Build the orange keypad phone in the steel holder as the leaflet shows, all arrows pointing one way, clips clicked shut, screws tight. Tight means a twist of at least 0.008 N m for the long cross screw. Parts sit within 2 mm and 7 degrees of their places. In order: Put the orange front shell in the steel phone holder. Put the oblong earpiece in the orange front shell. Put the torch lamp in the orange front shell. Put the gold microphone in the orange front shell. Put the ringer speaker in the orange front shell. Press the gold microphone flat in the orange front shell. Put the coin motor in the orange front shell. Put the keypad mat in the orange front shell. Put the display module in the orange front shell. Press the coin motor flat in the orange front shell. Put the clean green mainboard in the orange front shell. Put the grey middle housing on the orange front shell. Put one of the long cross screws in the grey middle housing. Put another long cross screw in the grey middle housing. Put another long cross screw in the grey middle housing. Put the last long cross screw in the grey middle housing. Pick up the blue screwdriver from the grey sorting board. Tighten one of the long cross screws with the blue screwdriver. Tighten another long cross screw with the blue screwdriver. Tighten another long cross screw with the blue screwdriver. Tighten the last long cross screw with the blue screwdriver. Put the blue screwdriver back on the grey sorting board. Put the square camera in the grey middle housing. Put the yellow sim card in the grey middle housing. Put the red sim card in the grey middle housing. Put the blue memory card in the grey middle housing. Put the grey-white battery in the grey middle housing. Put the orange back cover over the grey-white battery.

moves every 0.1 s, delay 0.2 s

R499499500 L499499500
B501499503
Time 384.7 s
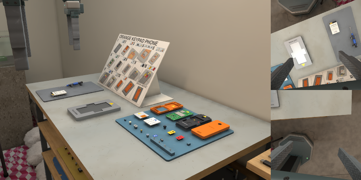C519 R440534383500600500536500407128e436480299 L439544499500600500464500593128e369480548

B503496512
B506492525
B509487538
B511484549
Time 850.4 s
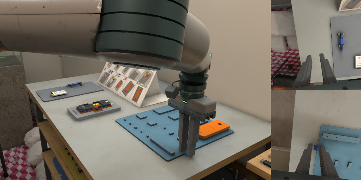C519 R539603400500600500443500582017e503509327 L401569574500600500559499419023e321500544

R502498495501449500500
R500498497501441500500
R500498498500439500500
R500498498500439500500
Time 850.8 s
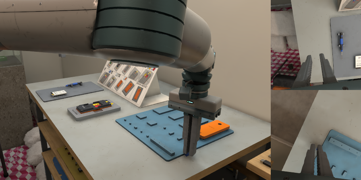C519 R540602398500600500412500547007e502508326 L401569574500600500559499419023e321500544

R500498498500439500500
R501498496500445500500
R502498494500454499500
R502501495500471499500
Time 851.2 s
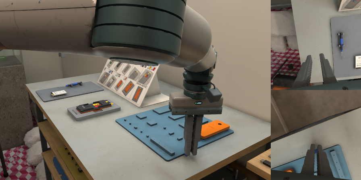C519 R541602397500600500403500475007e502507326 L401569574500600500559499419023e321500544

R500504497500486500500
R499507499
R499507500
R499505500
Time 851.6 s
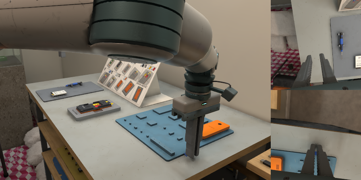C519 R542603396500600500417500444007e502507326 L401569574500600500559499419023e321500544

R499504500
hold
R498501499
hold
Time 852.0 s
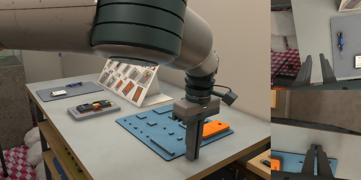C519 R542605396500600500417500445007e502508326 L401569574500600500559499419023e321500544

hold
R498499500
hold
R498499501
hold
R497499502
hold
R497499502
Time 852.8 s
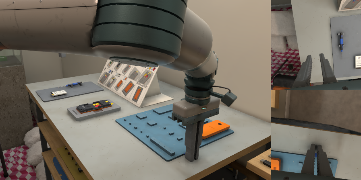C519 R542605396500600500417500445007e502508326 L401569574500600500559499419023e321500544

hold
R498499501
R498499501
hold
